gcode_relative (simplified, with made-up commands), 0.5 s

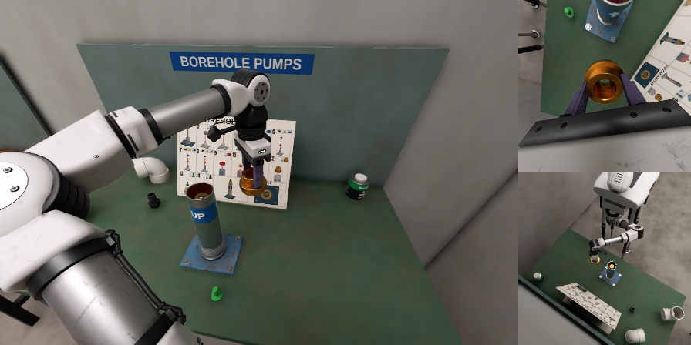R 677 63 326, 1 0 -100, 85 53 1, 56. Base. Head 5 36. Camera 258 8 647, 80 7 -59, 9 -100 0

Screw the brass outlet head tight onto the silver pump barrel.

G91 G1 X-22.1 Y106.3 Z22.8 A-0.1 B0.0 C14.5 S47.0
